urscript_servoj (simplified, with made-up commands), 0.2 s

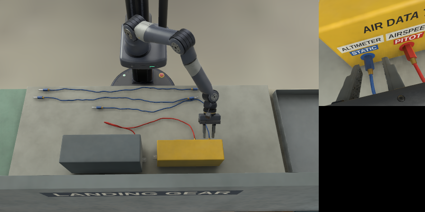R joints -46 68 65 99 -35 111, 616 398 71, 78 0 -63, 1 -100 2, 36. Torso joints 595. Base. Camera 1144 110 1547, -43 1 -90, 1 100 1
servoj([-0.8056, 1.1848, 1.1392, 1.7346, -0.6060, 1.9339])
rq_move(171)
set_torso([0.595])
set_base([0.000, 0.000, 0.0000])

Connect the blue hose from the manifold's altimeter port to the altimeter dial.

servoj([-0.8016, 1.0704, 1.2960, 1.7513, -0.6175, 1.9454])
set_base([0.000, 0.000, -0.0002])
